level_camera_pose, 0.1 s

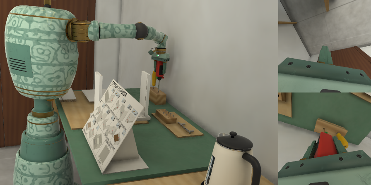R 164 429 1985, 5 100 5, -79 1 61, 55. L -578 540 2357, 9 100 0, -98 8 17, 0. Base. Camera 644, 2 28 96, 100 -7 0
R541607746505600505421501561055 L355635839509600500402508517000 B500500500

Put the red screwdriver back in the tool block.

R541609746505600505421501561045
